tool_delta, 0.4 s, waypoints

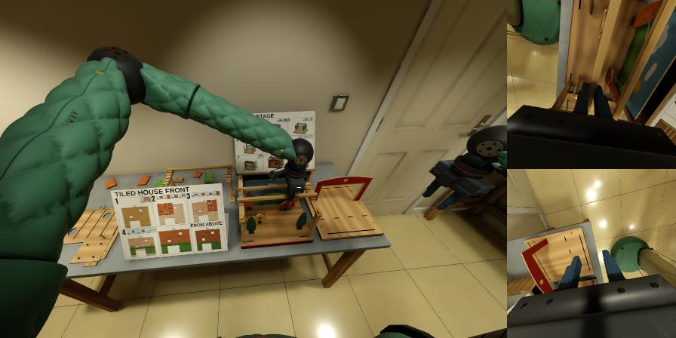R 577 429 344, 0 100 0, 9 0 -100, 40. L 143 519 441, 0 100 0, -8 0 100, 11. Base. Camera 721, 0 65 76, 100 0 0

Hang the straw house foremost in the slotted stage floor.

R500500500500500500500 L500500508500500500489 B500500500
